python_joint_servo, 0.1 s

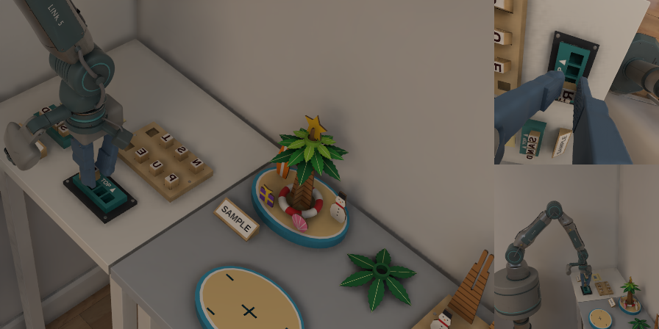R joints 5 40 118 0 21 -93, 500 -40 877, 0 0 -100, -100 4 0, 18. Torso joints 247. Camera -76 -844 1928, 54 44 -71, 69 -72 9
arm.servo_j([0.084, 0.696, 2.062, -0.003, 0.375, -1.617])
arm.gripper.move(0.018)
torso.move(0.247)

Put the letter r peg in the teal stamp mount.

arm.servo_j([0.085, 0.719, 2.057, -0.002, 0.358, -1.622])
arm.gripper.move(0.000)
